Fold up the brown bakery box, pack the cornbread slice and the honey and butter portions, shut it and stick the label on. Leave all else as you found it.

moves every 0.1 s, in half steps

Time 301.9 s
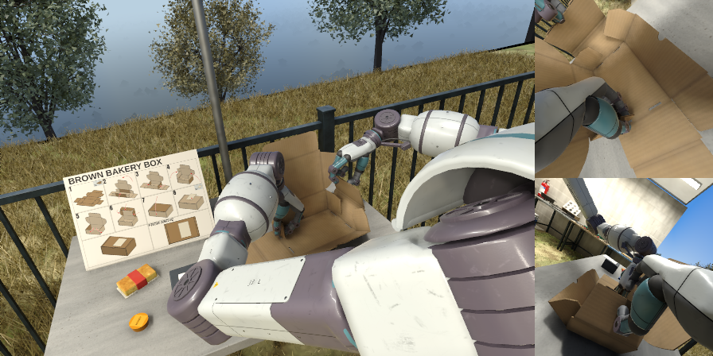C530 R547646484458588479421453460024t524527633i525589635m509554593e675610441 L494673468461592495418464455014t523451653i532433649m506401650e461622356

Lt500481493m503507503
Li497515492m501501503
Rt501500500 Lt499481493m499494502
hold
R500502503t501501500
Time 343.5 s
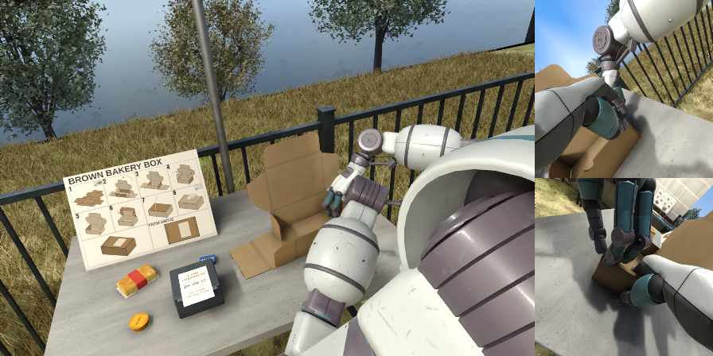C530 R551676488498600500409499458007t522568649i529593654m506597654e665615442 L555657463501595532494532405012t521442648i530410655m506410654e495661333

Rm500501500 L500544503
Ri500499500 L500550503
Rt501504499 L499552501
hold
hold
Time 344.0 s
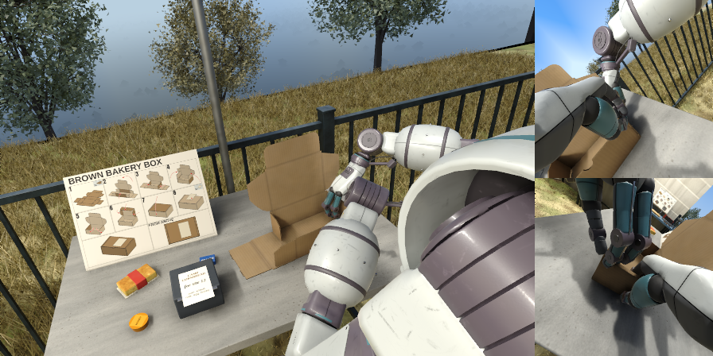C530 R551676488499600500409499458008t522567649i529593654m506598654e665615442 L555658463501594533494533406011t521441648i530410655m506410654e495662332

Lt503510506m500499501
L500546503t502528508i493489498m501520487
Rm500501500 L501524501t500546504i492491491m502537449
L501496499i494496485m503537442
L501460499i500505483
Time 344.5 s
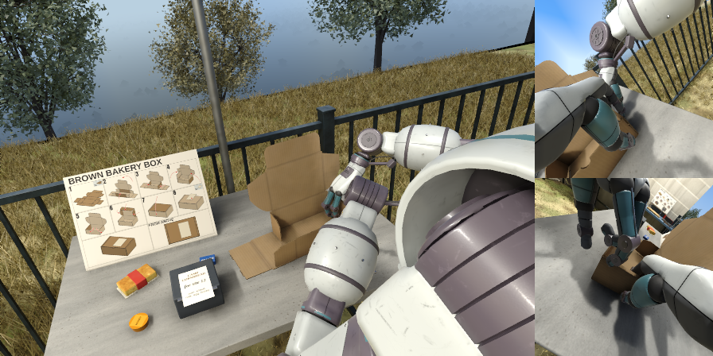C530 R551676489498600499409498458008t523567649i530593654m506599654e665615442 L555658463502596529494529404039t522484654i523405643m508446601e495662333

Rt500502499 L496440493i502508489
Ri500498500 L469452472494498500500t500493498i500503502m500500496e473482505
L439466451493494499500t500499498i500499499e452484475
L416478443493494499500t500497493i500501498
L409488444494494500500t502496487i501501496
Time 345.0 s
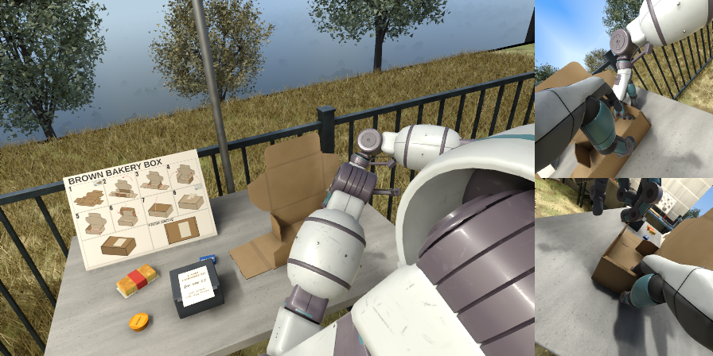C530 R551676489498600499409498458009t523567650i530593654m506599654e665615442 L545647454502597526497526403037t522484650i524409636m508446593e487658331

L405502452494494500500t502492483i500502499
L402514457494492500500t502490487i500501500
Rt500503498 L401520462494492500500t500495501i501507498m500500499
L399522463496494501500t500489502i502514495m500500496
L399522463497494500500t500501498i500499500m500500501
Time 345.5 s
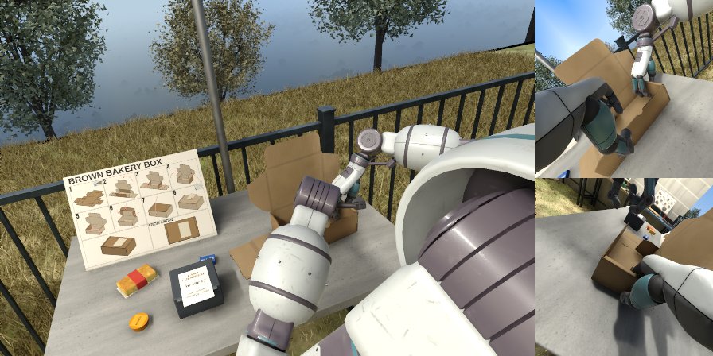C530 R551676489498600499409498458009t523567649i530593654m506599654e665615442 L518649442500597522502522403017t523470638i526420632m508446590e473653313

Rt500503499 L399522463497494500500t500501495m500500501e445466421
R500516500501500496500 L401522464497492500500t500504496e448462424
L406520467497492500500t500502499i500499500e455464431
L439516479t501499499i500499500
hold
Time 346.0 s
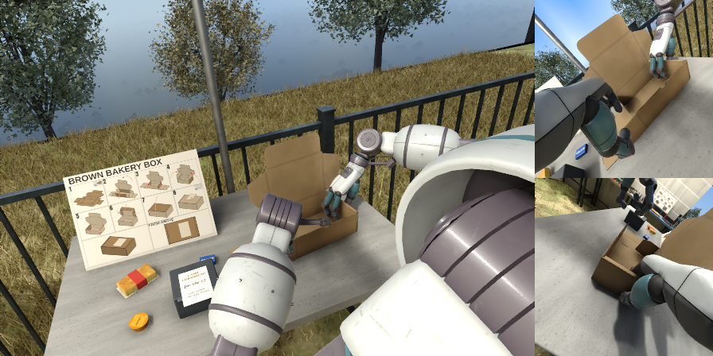C530 R551676488499600500409499458009t522566650i530592654m506599654e665615442 L497653433499598521508521403024t524473633i525412635m508446592e462645296

Rt500504498 Lt500499500
hold
hold
hold
L499502499
